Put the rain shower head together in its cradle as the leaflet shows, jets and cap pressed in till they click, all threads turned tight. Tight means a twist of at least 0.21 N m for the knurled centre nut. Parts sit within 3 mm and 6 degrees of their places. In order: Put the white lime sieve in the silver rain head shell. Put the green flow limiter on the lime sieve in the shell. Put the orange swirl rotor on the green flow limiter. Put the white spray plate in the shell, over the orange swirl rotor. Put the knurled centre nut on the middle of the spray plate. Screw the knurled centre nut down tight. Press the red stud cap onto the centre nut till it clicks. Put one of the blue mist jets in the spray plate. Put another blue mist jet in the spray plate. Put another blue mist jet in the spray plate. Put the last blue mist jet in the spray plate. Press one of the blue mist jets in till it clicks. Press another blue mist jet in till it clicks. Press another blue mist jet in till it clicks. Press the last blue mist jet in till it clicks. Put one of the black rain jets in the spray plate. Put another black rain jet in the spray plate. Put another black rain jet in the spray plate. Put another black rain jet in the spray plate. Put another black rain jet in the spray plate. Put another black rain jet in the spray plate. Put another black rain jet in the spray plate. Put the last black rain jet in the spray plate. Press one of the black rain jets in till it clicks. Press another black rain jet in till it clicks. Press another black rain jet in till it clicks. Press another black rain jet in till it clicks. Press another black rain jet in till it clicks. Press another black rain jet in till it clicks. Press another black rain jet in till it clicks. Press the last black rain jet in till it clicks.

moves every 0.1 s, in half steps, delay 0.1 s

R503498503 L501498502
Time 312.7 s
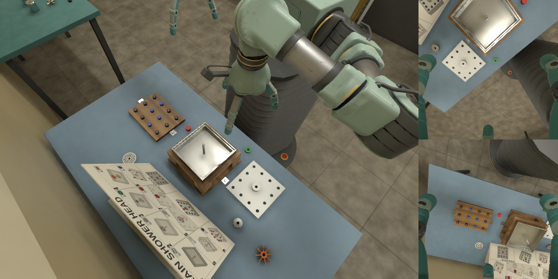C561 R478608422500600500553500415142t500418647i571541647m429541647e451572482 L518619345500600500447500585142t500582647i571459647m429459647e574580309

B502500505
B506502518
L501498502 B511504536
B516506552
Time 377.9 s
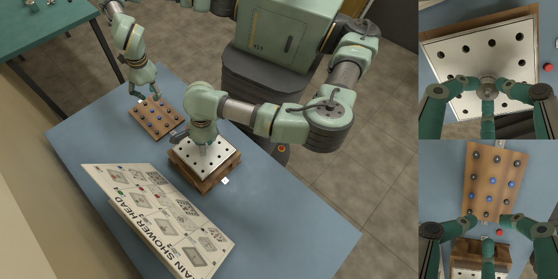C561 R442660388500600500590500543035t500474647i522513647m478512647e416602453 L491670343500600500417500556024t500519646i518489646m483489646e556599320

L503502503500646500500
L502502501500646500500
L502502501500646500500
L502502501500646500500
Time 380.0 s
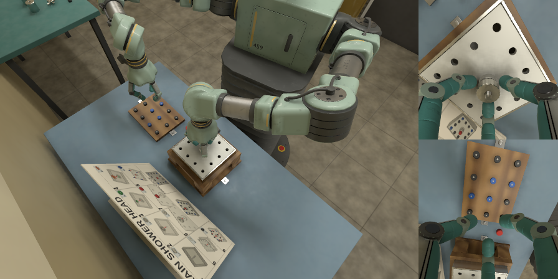C561 R442661387500600500590500543035t500474647i522513647m478512647e416601453 L491671343500600500580500561037t500526646i523486646m477487647e555592322

hold
hold
hold
L502496501500474500500
L505496503500430500500
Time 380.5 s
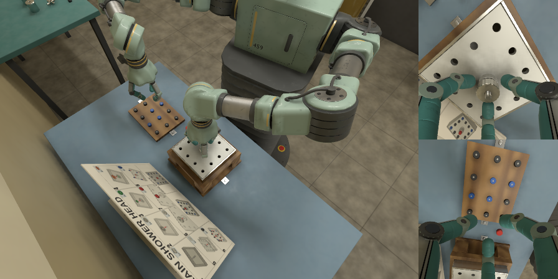C561 R442660387500600500590500543035t500474647i522513647m478512647e416601453 L491671343500600500579500561040t500528646i524486646m476486647e555592322

L503496503500390500500
L505498503500368500500e503524493
L503498503500360502500
L503498503500358502500
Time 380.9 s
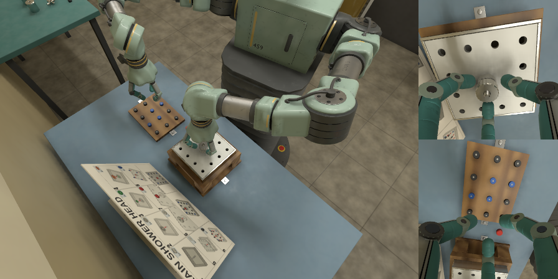C561 R442660388500600500590500543035t500474647i522513647m478512647e416601453 L491671343500600500531500595040t500528646i524486646m476486647e555593322

L501496504500358500500
L503498503500358500500
L501496504500358500500
L501498504500358500500
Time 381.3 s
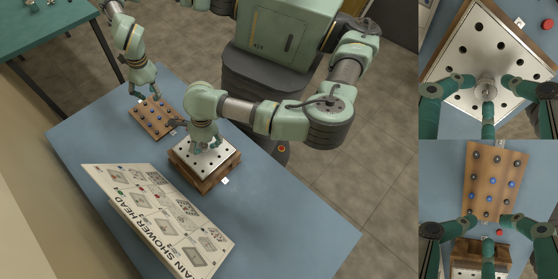C561 R442660387500600500590500543035t500474647i522513647m478512647e416601453 L491671344500600500460500592040t500528646i524486646m476486647e556597321

L500498502500358500500
L500498502500358500500e499534496
L502496501500358500500
L502496501500358500500
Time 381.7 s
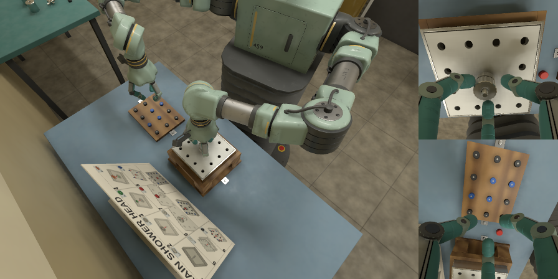C561 R442660387500600500590500543035t500474647i522513647m478512647e416601453 L490671344500600500403500522040t500528646i524486646m476486647e556601320

L502496500498358500500
L502498500498358500500
L500498500498358500500
L502498500500358500500
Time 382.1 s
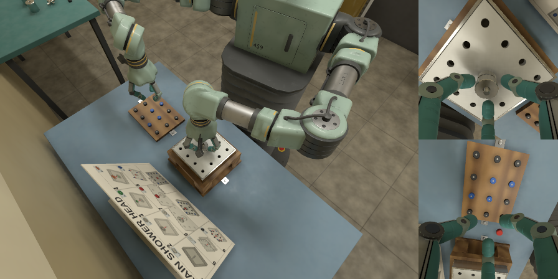C561 R442660387500600500590500543035t500474647i522513647m478512647e416601453 L490670344500600500418500443040t500528646i524486646m476486647e556606319

L502496500500358500500e498538499
L502496500500358502500
L504498499500358500500
L504498499500358500500
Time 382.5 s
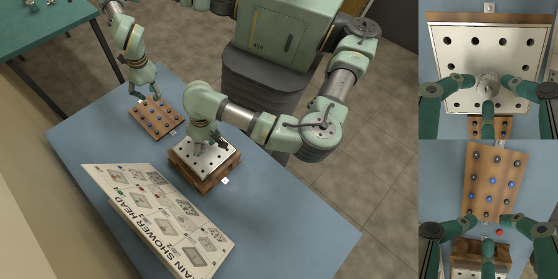C561 R442661388500600500590500543035t500474647i522513647m478512647e416601453 L490670344500600500486500401040t500528646i524486646m476486647e556611319

L504498499500358500500
L504496501500358500500
L504496501500358500500
L504496501500358500500e496544507
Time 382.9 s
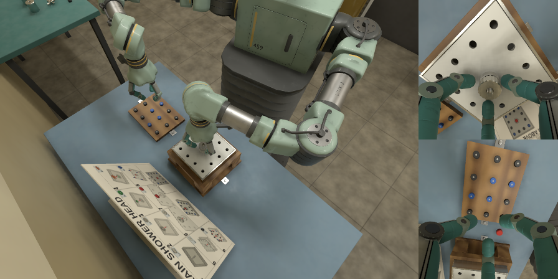C561 R442660387500600500590500543035t500474647i522513647m478512647e416601453 L490670343500600500563500423040t500528646i524486646m476486647e556617319

L504498501500384500500
L504498501500428500500
hold
hold
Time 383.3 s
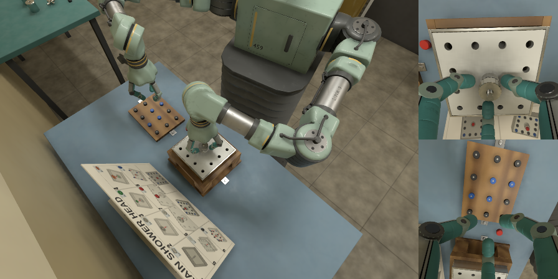C561 R442661387500600500590500543035t500474647i522513647m478512647e416601453 L490670343500600500596500473040t500528646i524486646m476486647e556623320

L502498501500498500500
hold
hold
Lt500497500i497502500m504503499
Lt500496500m505503499
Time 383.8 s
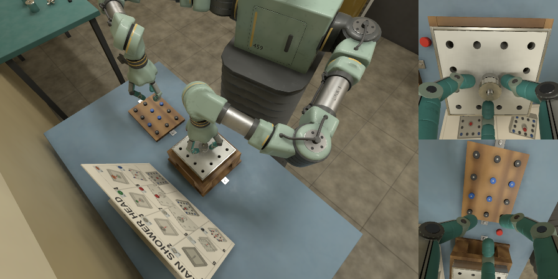C561 R442660387500600500590500543035t500474647i522513647m478512647e416601453 L490670343500600500597500475040t500528646i524486646m476486647e556624320

Lt500496500i497502500
Lt500496500i496502500m504502500
Lt500501500i496502500m503502500
Lt500501500i496502500m499500500
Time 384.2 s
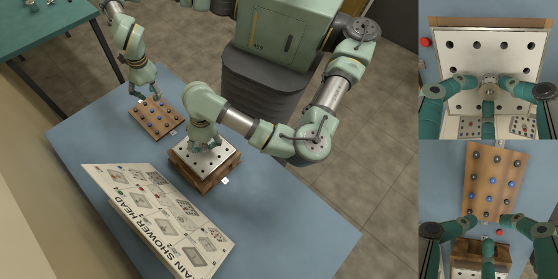C561 R442660387500600500590500543035t500474647i522513647m478512647e416601453 L490670343500600500597500475032t500524647i521488646m480488646e556624320

Li496502500
Li496502500
Li496503500
Lt500496499i496503498m504502499
Lt500491497i490506495m511506496
Lt500490496i489507493m513507494
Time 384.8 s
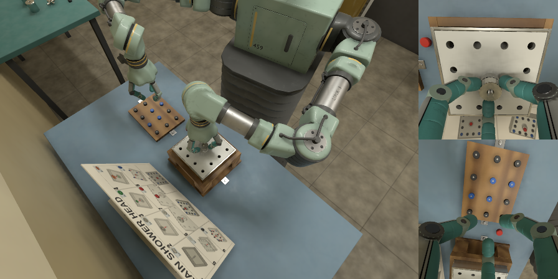C561 R442660388500600500590500543035t500474647i522513647m478512647e416601453 L490670343500600500597500475029t500525646i516490647m479488646e556624320

L504498501499508502500t500489495i486508492m514508493
L504498501499546502500t500487495i484510491m516509492
L504496501500590500500t500487494i483510490m517510491
L502496500500624500500
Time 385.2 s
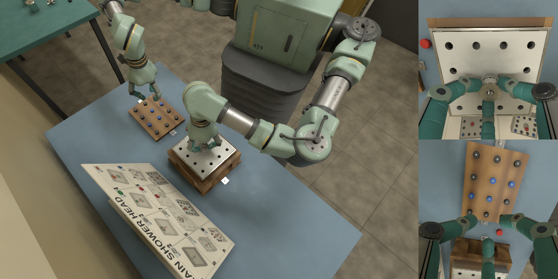C561 R442661387500600500590500543035t500474647i522513647m478512647e416601453 L490670343500600500595500469025t500523646i515491646m481489646e556623320

L502496500500636500500
L502496500500640500500
L502496500500640500500t500485493i481511488m519511489
L500496500500640500500t500486494i482511489m518510490
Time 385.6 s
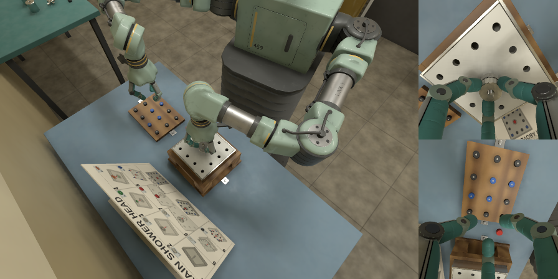C561 R442660387500600500590500543035t500474647i522513647m478512647e416601453 L491670343500600500549500413025t500523646i515491646m482489646e557617319

L500496500500640502500t500483492i480512487m520512488e498468500
L500496502500640502500t500481491i477513485m522513487
L500496502500640502500i476513484m523514486
L499496502500642500500t500480491m522514486
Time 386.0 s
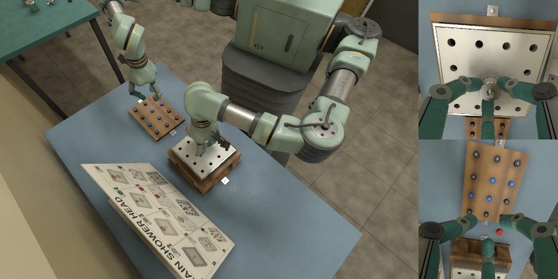C561 R442660387500600500590500543035t500474647i522513647m478512647e416601453 L491670343500600500470500405024t500523646i515492646m483489645e557611319

L499496502500642500500
L499496504500642500500
L499496506500640502500e499482502
L499496506500642502500
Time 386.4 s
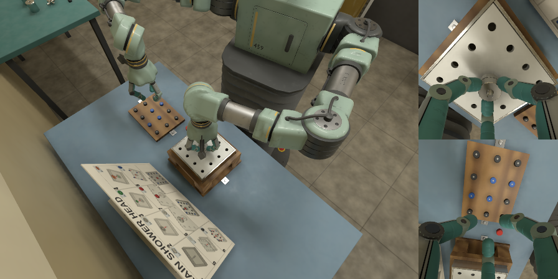C561 R442661387500600500590500543035t500474647i522513647m478512647e416601453 L491671342501600500410500457024t500522646i515491646m483489645e557605319

L500496508500642502500
L500496508500642500500
L502496508500642500500t500482491i475514483m521516486
L502496510502642500500
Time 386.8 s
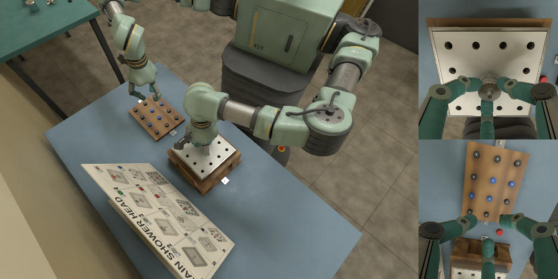C561 R442661387500600500590500543035t500474647i522513647m478512647e416601453 L491671342500600499404500526024t500521646i516491646m483488645e557601320

L502496510502642500500
L502496510500640500500
L502496508500640500500
L504496507500640500500m523517485
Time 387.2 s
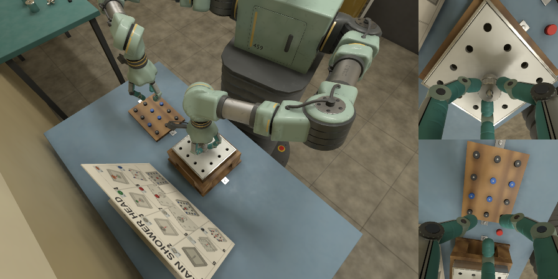C561 R442661387500600500590500543035t500474647i522513647m478512647e416601453 L490671343500600500453500588024t500521645i515490646m483488645e556596321

L503496505500642500500
L505496505500642500500
L505496505500642498500
L505496503500640498500e495494505
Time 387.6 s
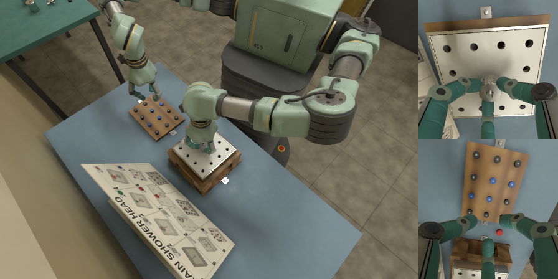C561 R442661388500600500590500543035t500474647i522513647m478512647e416601453 L490671343499600500542501591024t500521645i514490646m482489646e555593322

L505496503500632498500
L504496501500596500500
L504496501
hold
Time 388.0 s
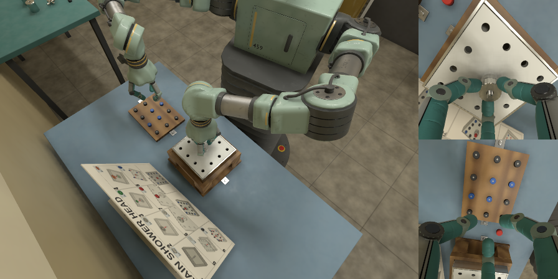C561 R442661388500600500590500543035t500474647i522513647m478512647e416601453 L490671343500600500593500537024t500522645i514490645m482489646e555591323

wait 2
Lt500486493i482511489m518512489
Lt500495498i494504497m507504497
Lt500501500i501500500m499500500
Lt500502500i502499500m498499500
Lt500503500i502498500m497499500
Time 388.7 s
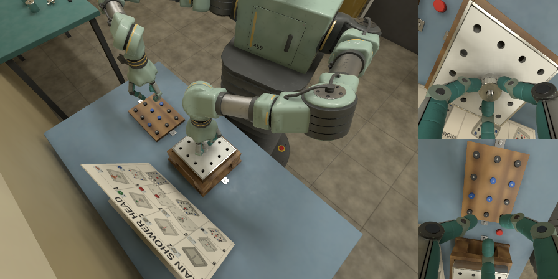C561 R442660387500600500590500543035t500474647i522513647m478512647e416601453 L490671343500600500595500530026t500523646i516490646m481488646e555591323

Lt500503500i502499500m497499500
Lm498499500
Lt500499500
Lt500500501i505498500m499499500
Lt500501500m499499500
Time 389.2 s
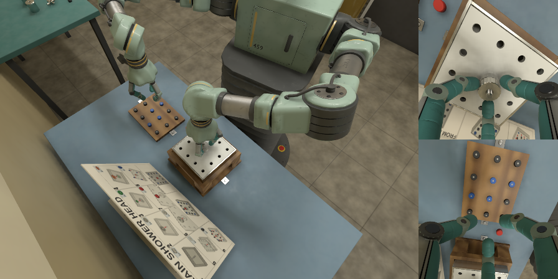C561 R442660387500600500590500543035t500474647i522513647m478512647e416601453 L490670343500600500595500530033t500526646i518488646m478487646e555591323

L502498501500494500500t500502500i505498500m498499500
L504498501500456500500
L504498501500412500500
L504498501500378500500
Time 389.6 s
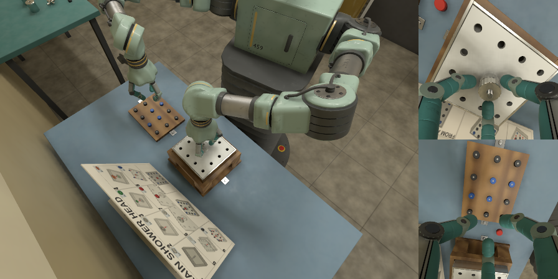C561 R442661387500600500590500543035t500474647i522513647m478512647e416601453 L490670343500600500595500532038t500527646i523486646m477486646e555591323

L504498501500364500500m500500501
L504496501500362502500
L504496501500360502500
L507498503500360502500
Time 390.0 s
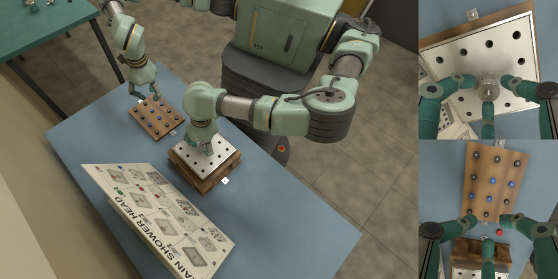C561 R442661387500600500590500543035t500474647i522513647m478512647e416601453 L491671343500600500545500589040t500527646i524486646m476486647e555593322

L507498503500360500500
L505498503500362500500e501528494
L503496503500362500500
L503498503500360500500
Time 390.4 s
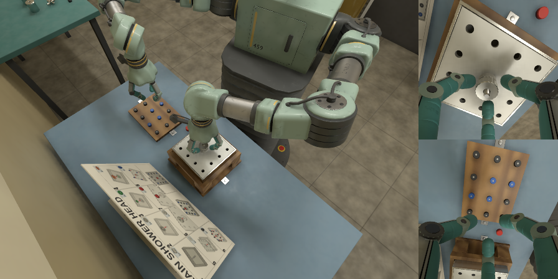C561 R442660387500600500590500543035t500474647i522513647m478512647e416601453 L491670343500600500466500594039t500527646i524486646m476486647e556596321

L502498501500360500500
L503498503500360500500
L502498501500360500500
L500498502500362500500
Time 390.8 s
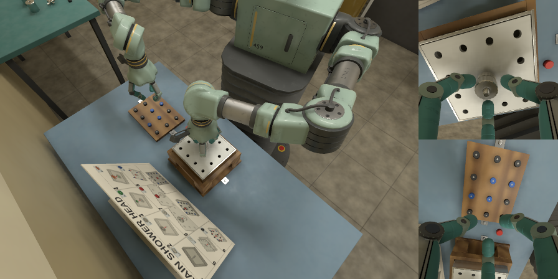C561 R442661387500600500590500543035t500474647i522513647m478512647e416601453 L491671344500600500409500540039t500527646i524486646m476486647e556600320

L502498501500362500500
L502496501498362500500e498534499
L502498501498360500500
L502498501500360500500
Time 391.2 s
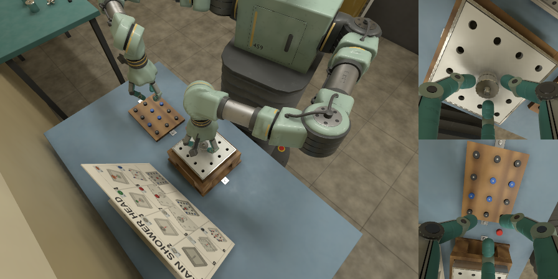C561 R442661387500600500590500543035t500474647i522513647m478512647e416601453 L491670344500600500407500462039t500527646i524486646m476486647e557604319

L500498502500360502500
L502498500500360500500
L502498501500360500500
L502496500500362500500
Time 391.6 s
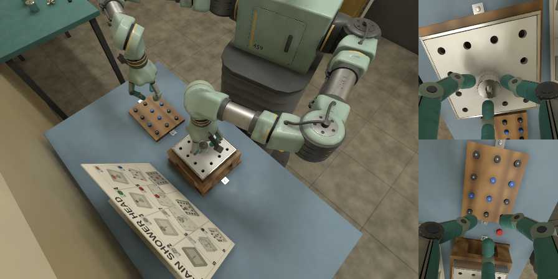C561 R442660387500600500590500543035t500474647i522513647m478512647e416602453 L490671344500600500464500407039t500527646i524486646m476486647e557610319

L502498501500362500500
L502498500500362500500e495546505
L502498500500360500500
L504498499500360500500
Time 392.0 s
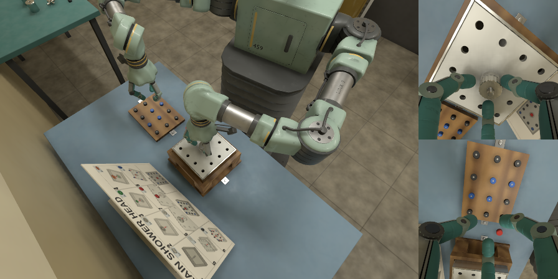C561 R442660387500600500590500543035t500474647i522513647m478512647e416602453 L490670344500600500543500410039t500527646i524486646m476486647e556616319

L504498499500368500500
L504498501500406500500
hold
hold
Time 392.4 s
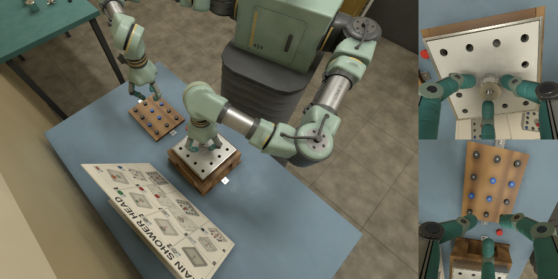C561 R442661387500600500590500543035t500474647i522513647m478512647e416601453 L490671343500600500591500458039t500528646i524486646m476486647e556623320

hold
L502498501500500500500
hold
Lt500496501i497502501m505503500
hold
Lt500496500i496502500m505503499
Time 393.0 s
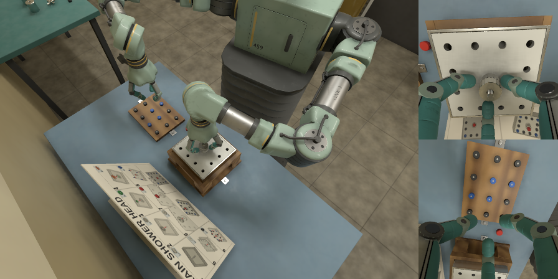C561 R442660387500600500590500543035t500474647i522513647m478512647e416601453 L490671344500600500595500470038t500527646i524486646m477486647e556623320

Lt500494500i495503500m505503500
Lt500499500i495503500m505503500
Li495503500m500501500
Li495503500
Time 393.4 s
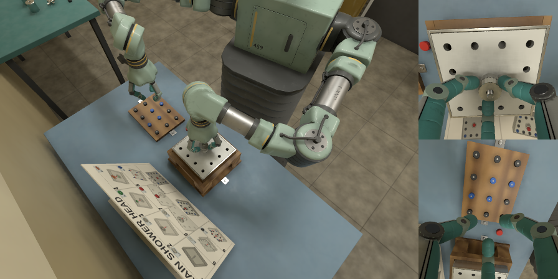C561 R442660387500600500590500543035t500474647i522513647m478512647e416601453 L491671343500600500595500470029t500523647i519489647m481488647e556623320

Lt500497499i498501499m503502498
Lt500489496i490506495m514508494
Lt500483493i484509490m521512490
L504496501500524500500t500482492i481511489m522513488
L502496501500566500500
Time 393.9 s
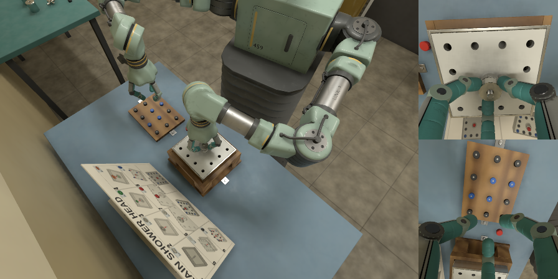C561 R442661387500600500590500543035t500474647i522513647m478512647e416601453 L490671344500600500595500470025t500522647i516491646m482489647e556623320

L502496501500608500500
L502496501500630502500
L502496500500636502500i482510489
L502496500500638502500t500482492i481510489m521514488
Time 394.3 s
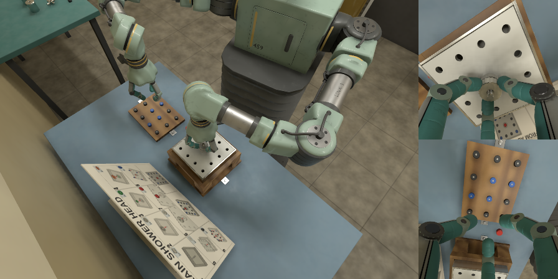C561 R442660387500600500590500543035t500474647i522513647m478512647e416601453 L491671344500600500562500422024t500522647i516491646m483489647e556619319

L500496500500638500500t500480490i478512486m524515485
L500496500500640500500t500478489i475513484m525517483
L500496500500640500500t500477488i474514482m526517482
L499496502500640502500e500476500
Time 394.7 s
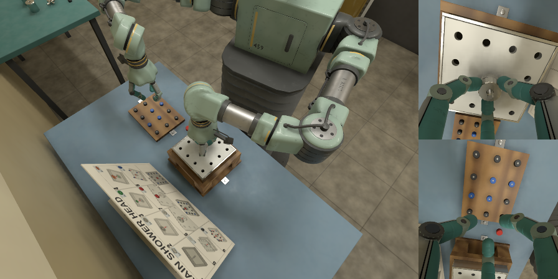C561 R442660387500600500590500543035t500474647i522513647m478512647e416601453 L491671343501600500487500401024t500522647i516492646m483489647e557612319

L499496502500638502500
L499496502500638502500
L499496504500640502500
L499496504500640502500t500478489m525519482
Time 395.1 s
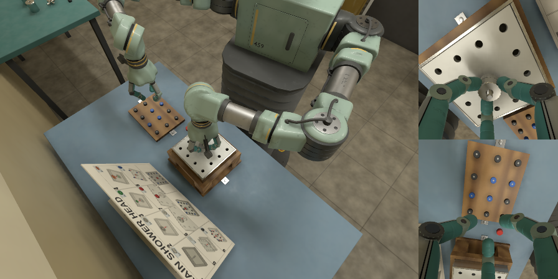C561 R442660387500600500590500543035t500474647i522513647m478512647e416600453 L491671343500600500420500441024t500522646i516491646m484488647e557607319

L499496506500640502500
L499496506500640502500
L499496506500640500500
L500496508500640500500
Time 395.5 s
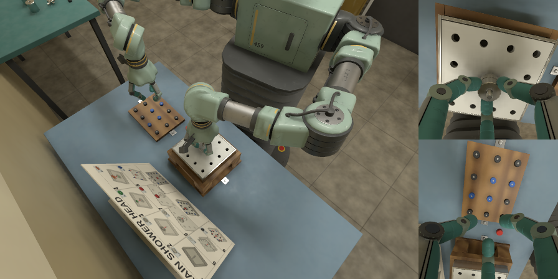C561 R442661387500600500590500543035t500474647i522513647m478512647e416600453 L491671343500600500400500507024t500521646i516491646m484488647e557602319

L500496508500640500500i473514482m524520482e494484508
L500496508500640500500
L502496508500640500500
L502496508502640500500
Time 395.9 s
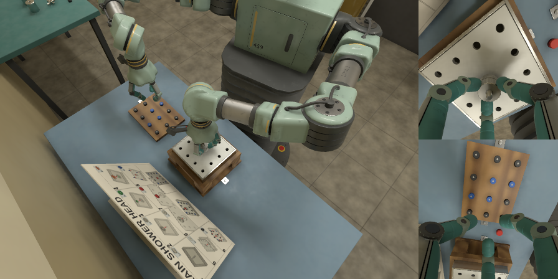C561 R442661387500600501590500543035t500474647i522513647m478512647e416601453 L490671343500600499445501583024t500521646i515490646m483488647e556598320

L504496507502638500500
L504496507502638500500
L504496507500638500500
L504496507500640500500
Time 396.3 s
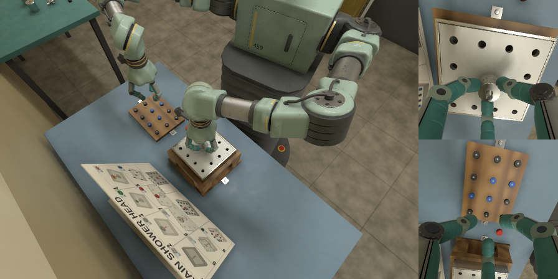C561 R442661387500600500590500543035t500474647i522513647m478512647e416601453 L490671343500600500522500598024t500521646i515490646m482488647e555594322

L505496505500640500500
L505496505502640500500
L505496503502614500500
L505496503500572500500
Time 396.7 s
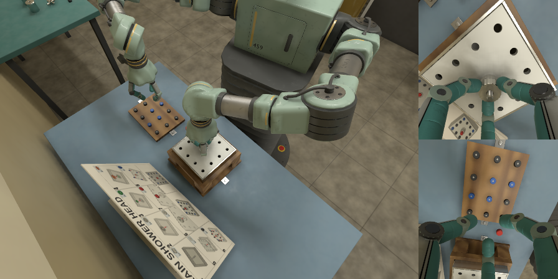C561 R442661388500600500590500543035t500474647i522513647m478512647e416601453 L490671343500600500580501560024t500521646i514490646m482489647e555591322

hold
Lt500484493i482512489m521515488
hold
Lt500485493i483511489m520515488
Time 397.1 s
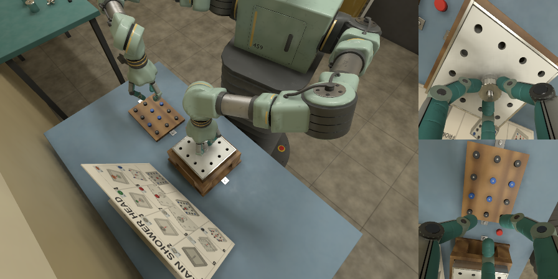C561 R442661387500600500590500543035t500474647i522513647m478512647e416601453 L490671344500600500595501532024t500521646i514490646m481489647e555590323

Lt500488495i486509492m517512491
Lt500496499i495503498m506504498
Lt500501500i501500500m499500500
Lt500502500i502499500m498499500
Lt500503499i502499499m498499499
Lt500504499i503498499m497499499
Lt500504500i507497500m495498499
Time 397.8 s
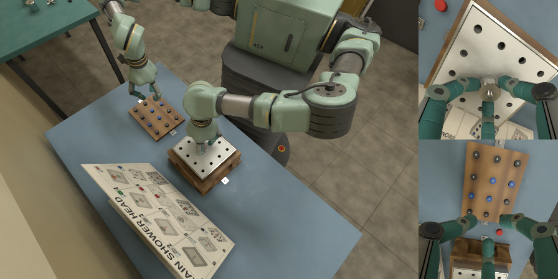C561 R442660387500600500590500543035t500474647i522513647m478512647e416601453 L490671344500600500595500532031t500525646i517488646m479487647e555590323

Lm497498500
Lm498499500
hold
Li501500500
hold
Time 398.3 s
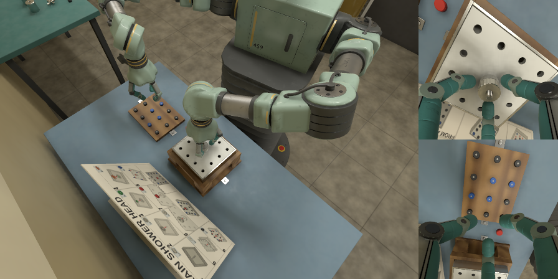C561 R442661387500600500590500543035t500474647i522513647m478512647e416601453 L490671344500600500595500532040t500528647i524486647m475486647e555590323

L502496501500492500500
L502496501500452500500
L502498501500406500500e499518496
L504498501500372500500
L504498499500358500500
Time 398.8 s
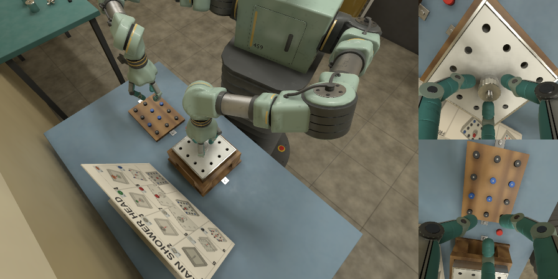C561 R442660387500600500590500543035t500474647i522513647m478512647e416601453 L490671344500600500585500552040t500528647i524486647m475486647e555591323

L504496499500354500500
L502498500500352502500
L502498501500352502500
L504498501500352502500
